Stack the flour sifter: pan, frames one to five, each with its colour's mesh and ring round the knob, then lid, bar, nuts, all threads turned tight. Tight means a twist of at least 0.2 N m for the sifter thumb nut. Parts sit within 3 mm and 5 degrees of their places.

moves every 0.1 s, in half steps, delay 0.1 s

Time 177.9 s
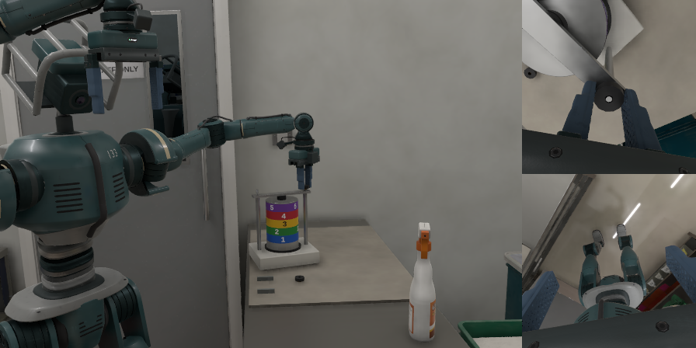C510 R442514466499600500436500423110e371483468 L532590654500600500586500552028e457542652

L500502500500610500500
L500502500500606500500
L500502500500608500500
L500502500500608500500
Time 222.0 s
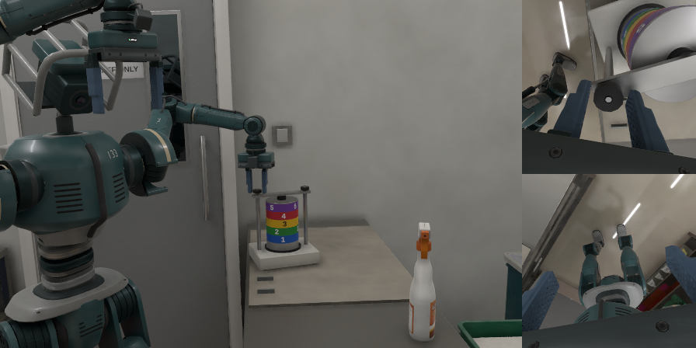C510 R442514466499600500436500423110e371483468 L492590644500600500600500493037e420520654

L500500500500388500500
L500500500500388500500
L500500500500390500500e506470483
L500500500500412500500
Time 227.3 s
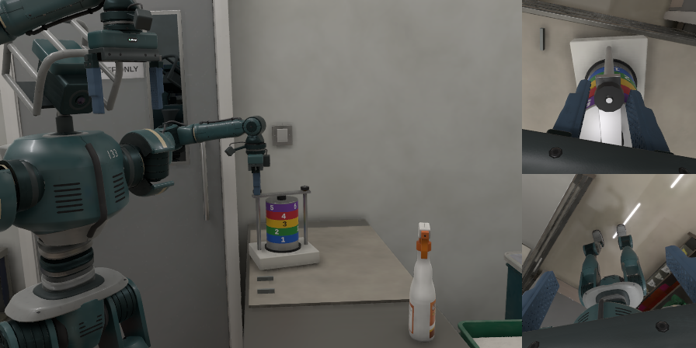C510 R442514466499600500436500423110e371483468 L492591644500600500475500597038e419544661

L500500500500388500500
L502500500500386500500
L500498500500386500500
L500498500500388500500e500488498
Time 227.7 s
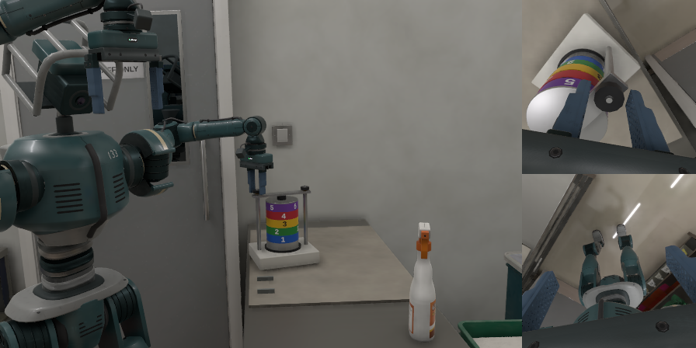C510 R442514466499600500436500423110e371484468 L492591644500600500412500547038e419541660

L500500500500386500500
L500502500500388500500
L500500500500386500500
L500498500500386500500e497486497
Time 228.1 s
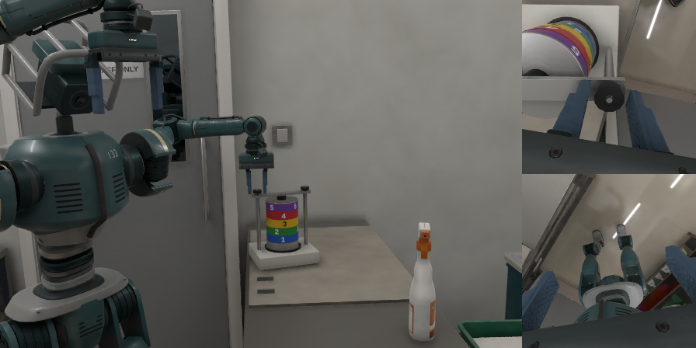C510 R442514466499600500436500423110e371483468 L492591644500600500406500465038e419537660

L500500500500388500500
L500500500500388500500
L500500500500386500500
L500500500500388500500e499482496
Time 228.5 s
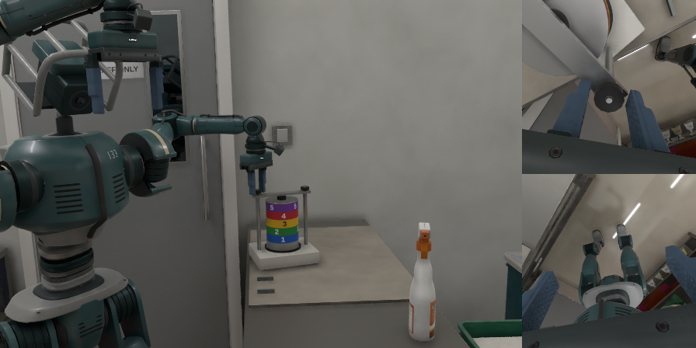C510 R442514466499600500436500423110e371484468 L492591644500600500453500412038e419533659

L500500500500386500500
L500500500500386500500
L500500500500388500500
L500500500500388500500e499480494
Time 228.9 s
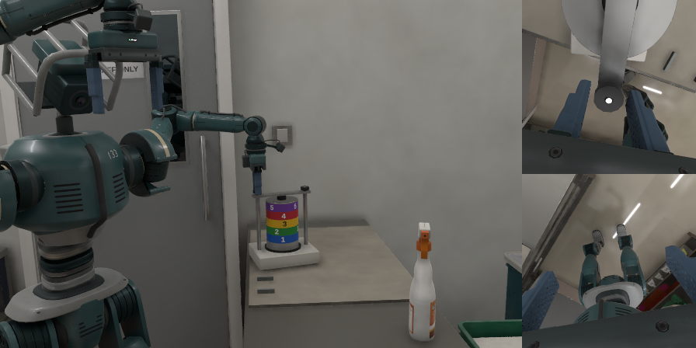C510 R442514466499600500436500423110e371484468 L492591644500600500535500406038e419528657

L500500500500388500500
L500500500500386498500
L500500500500386500500
L500500500500388500500
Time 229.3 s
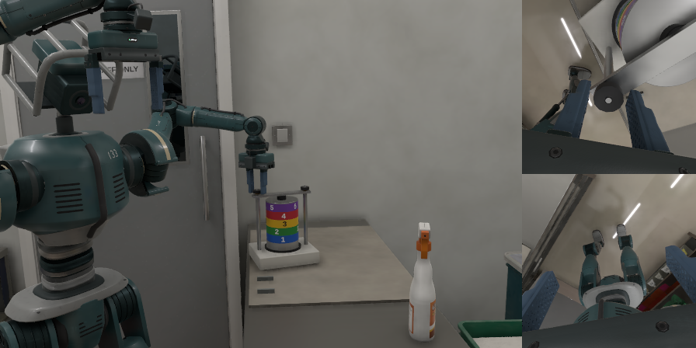C510 R442514466499600500436500423110e371483468 L492591644500600500596500473038e419523655

L500500500500388500500e503474488
L500500500500388500500
L500500500500388500500
L500500500500388500500
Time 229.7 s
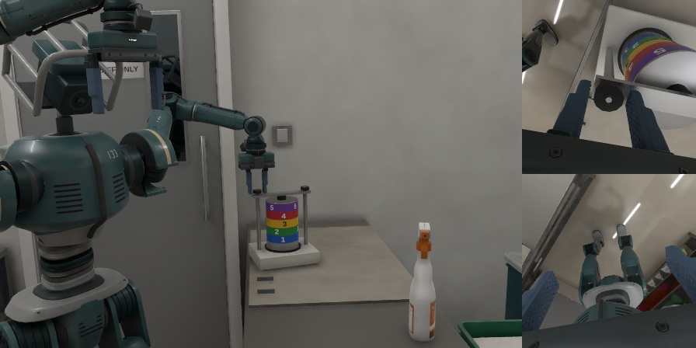C510 R442514466499600500436500423110e371484468 L492591644500600500590500544038e420516652

L500500500500396500500
L500500500500434500500
hold
hold
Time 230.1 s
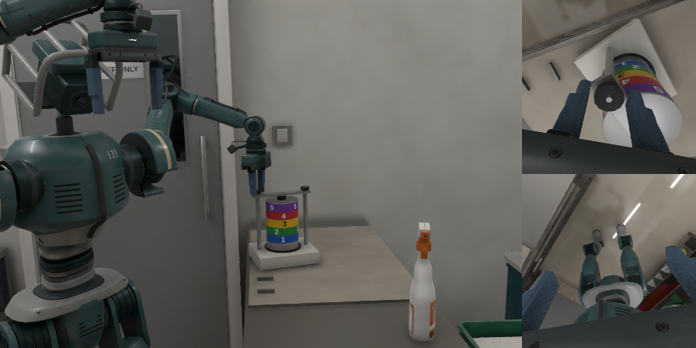C510 R442514466499600500436500423110e371484468 L492591644500600500548500587038e421511649

L500500502500500500486
hold
hold
hold
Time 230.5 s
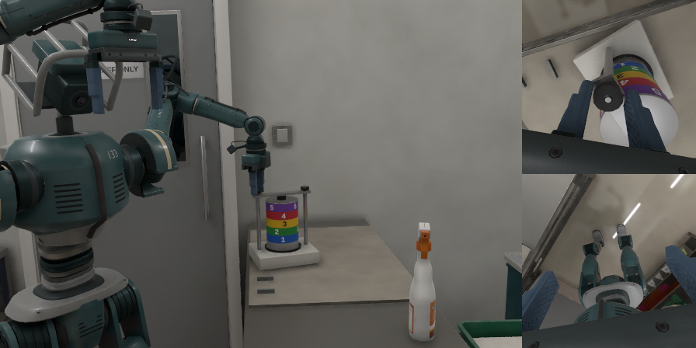C510 R442514466499600500436500423110e371484468 L492591644500600500548500588027e421512649

L500500500500508498500
L500500500500548498500
L500500500500590500496
L500500500500608500500
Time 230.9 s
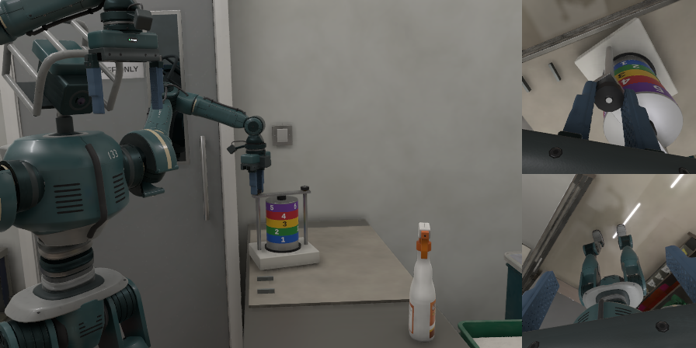C510 R442514466499600500436500423110e371484468 L492591644500600500575500566026e420515651

L500500500500610500500e491538521
L500500500500612500500
L500500500500614500500
L500500500500614500500
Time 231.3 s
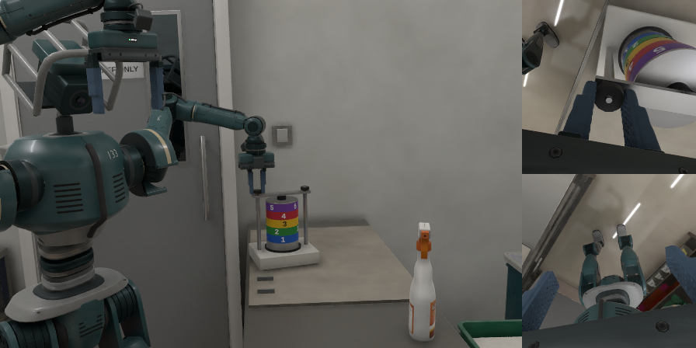C510 R442514466499600500436500423110e371483468 L492591644500600500600500500026e419522655

L500500500500612500500
L500500500500612500500
L500500500500612500500
L500500500500612500500e495532511
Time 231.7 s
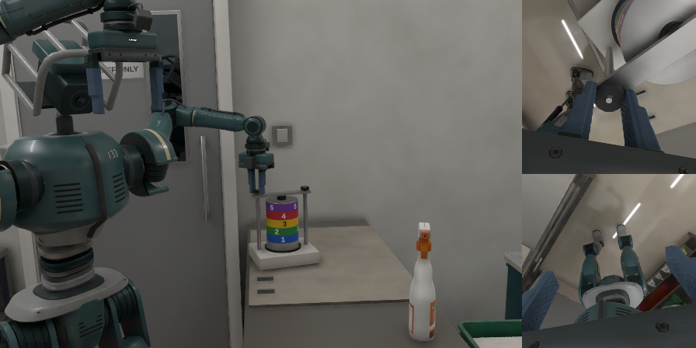C510 R442514466499600500436500423110e371483468 L492591644500600500567500426026e419527657

L500500500500612500500
L500500500500612500500
L500500500500614500500
L500500500500614500500
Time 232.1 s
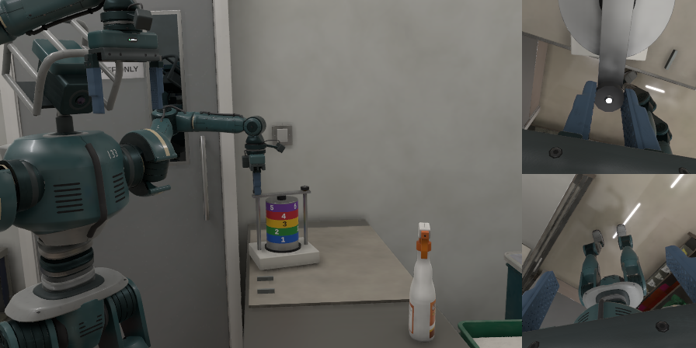C510 R442514466499600500436500423110e371483468 L492591644500600500479500402026e418533659

L500500500500612500500
L500500500500614500500e501526506
L500500500500612500500
L500500500500612500500
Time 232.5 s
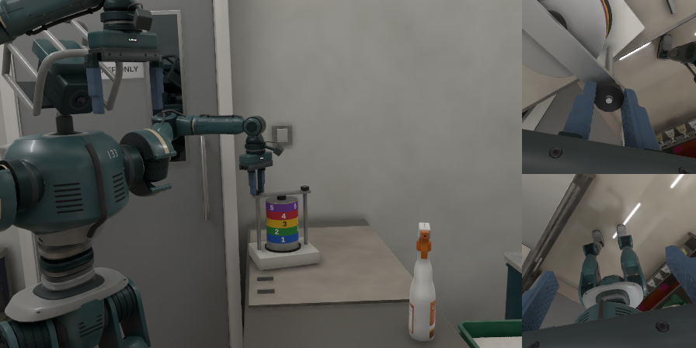C510 R442514466499600500436500423110e371483468 L492591644501600500419501441026e418538660

L500500500500614500500
L500500500500614500500e503520503
L500500500500612500500
L500500500500612500500
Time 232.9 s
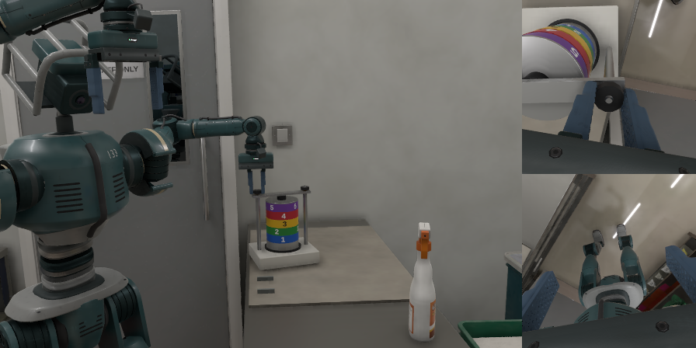C510 R442514466499600500436500423110e371483468 L492591644501600500405501530026e419541660

L500500500500614500500
L500500500500612500500e502516502
L500500500500612500500
L500500500500614500500
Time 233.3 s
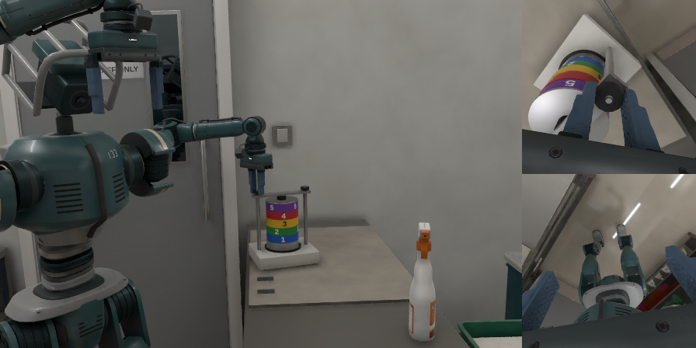C510 R442514466499600500436500423110e371483468 L492591644501600500449501586026e419544661

L500500500500606500500
L500500500500566500500
L500500500500524500500e502506500
hold
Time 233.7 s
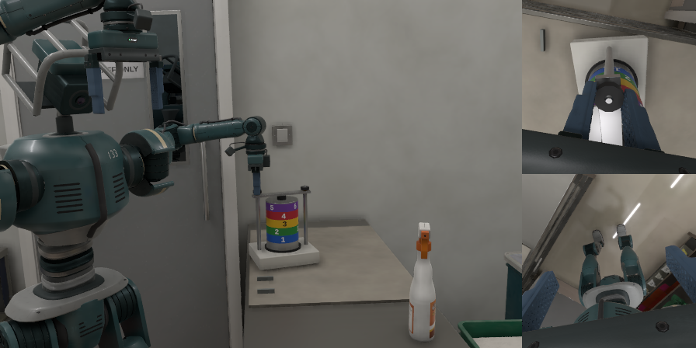C510 R442514466499600500436500423110e371483468 L492591644500600500508500600026e419545661

hold
L500500500500500500510
hold
hold
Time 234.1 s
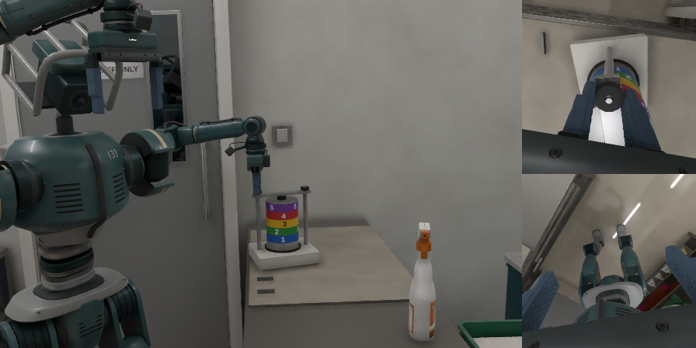C510 R442514466499600500436500423110e371484468 L492591644501600500509500600036e419546661

hold
L500500500500492500500
L500500500500454500500
L500500500500412500500e498494500
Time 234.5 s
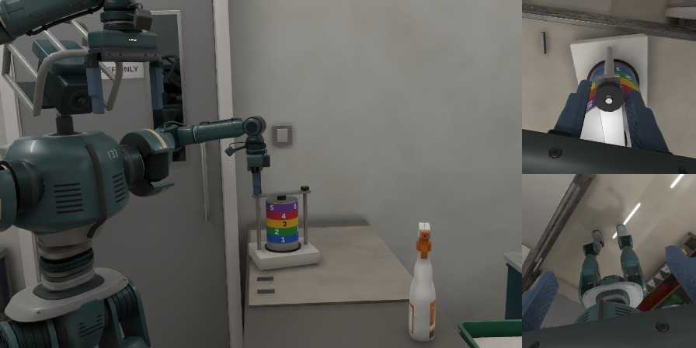C510 R442514466499600500436500423110e371484468 L492591644501600500502500600036e419545661

L500498500500392500500
L500500500500388500500
L500500500500388500500
L500500500500388500500e500490498
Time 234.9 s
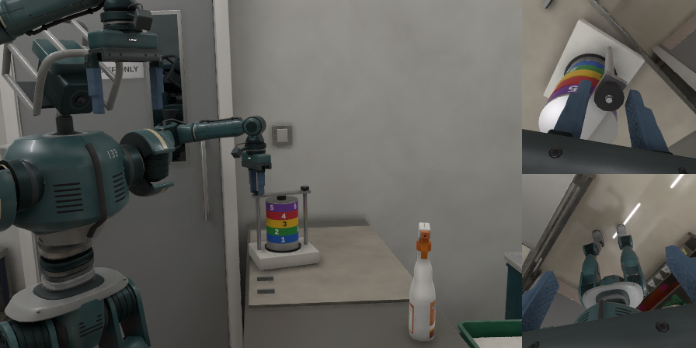C510 R442514466499600500436500423110e371483468 L492591644501600500423501564036e419542660

L500500500500388500500
L500500500500388500500
L500500500500386500500
L500500500500388500500e500488498
